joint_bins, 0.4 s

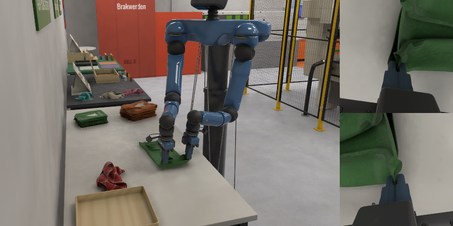R joints -20 37 57 -4 -98 -120, 599 -37 54, -5 -9 -100, 64 76 -10, 5. L joints -18 13 94 7 -104 -20, 496 51 54, 2 -13 -99, -64 -76 9, 4. Torso joints 697. Base. Camera 1920 639 800, -85 -42 -31, -44 90 0

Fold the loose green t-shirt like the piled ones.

133 108 182 131 105 122 0 117 121 156 121 119 138 3 128 128 128 128
